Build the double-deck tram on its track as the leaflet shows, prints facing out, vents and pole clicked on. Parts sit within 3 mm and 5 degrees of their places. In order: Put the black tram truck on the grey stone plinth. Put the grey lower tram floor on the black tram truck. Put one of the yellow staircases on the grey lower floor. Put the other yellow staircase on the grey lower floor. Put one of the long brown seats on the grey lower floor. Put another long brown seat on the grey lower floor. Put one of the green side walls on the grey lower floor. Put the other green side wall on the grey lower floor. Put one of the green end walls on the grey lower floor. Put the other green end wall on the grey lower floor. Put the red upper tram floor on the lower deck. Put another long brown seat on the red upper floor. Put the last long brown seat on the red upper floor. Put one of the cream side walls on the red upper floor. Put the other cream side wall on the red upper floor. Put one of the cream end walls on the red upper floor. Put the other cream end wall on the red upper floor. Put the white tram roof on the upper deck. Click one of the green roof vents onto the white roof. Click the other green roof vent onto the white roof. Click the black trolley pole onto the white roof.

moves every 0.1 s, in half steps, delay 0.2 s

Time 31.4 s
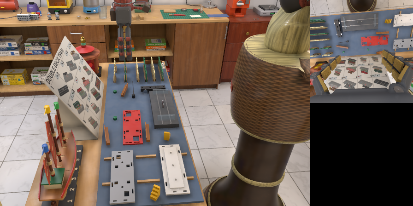C535 R471616493501600499502499400132e554481493

R552588590502586502500
R558590594502592502500
R558588594502592502500
R558590592502590500500
R556590588502586500500
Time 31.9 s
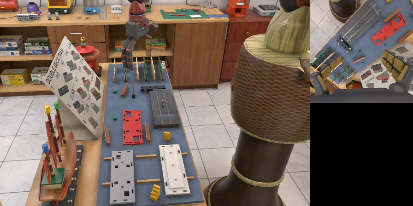C535 R483637513501600500437501422132e551487503

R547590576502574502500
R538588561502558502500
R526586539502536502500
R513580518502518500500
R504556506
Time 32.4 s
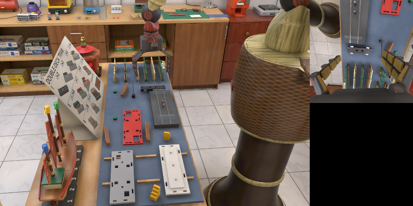C535 R496661534501600499401501484132e546501518

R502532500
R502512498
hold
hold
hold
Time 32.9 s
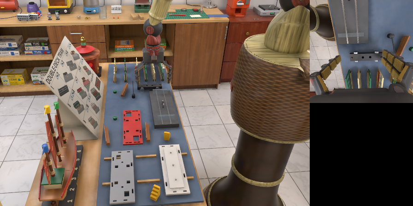C535 R498675537502600500400502492132e541511521

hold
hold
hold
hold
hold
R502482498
